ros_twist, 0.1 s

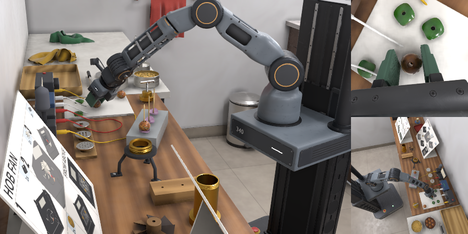R 533 -438 39, 25 -59 -76, -93 -38 -1, 37. Base. Camera 1089 912 576, -52 -77 -38, -84 55 3

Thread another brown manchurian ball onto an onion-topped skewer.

twist: {linear: {x: 0.000, y: 0.000, z: 0.000}, angular: {x: 0.00, y: 0.00, z: 0.00}}
gripper: {position: 0.034}
cmd_vel: {linear: {x: 0.000, y: 0.000}, angular: {z: 0.00}}
